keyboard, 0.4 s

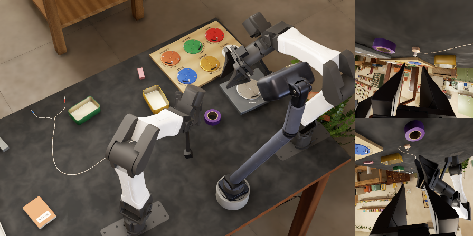R 148 1439 1184, -80 52 -29, 36 3 -93, 41. L 26 1535 1114, 8 63 77, -99 -2 12, 36. Camera 1595, 0 81 59, 100 0 0

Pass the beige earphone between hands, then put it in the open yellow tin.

L> d2 f18 w19 k1
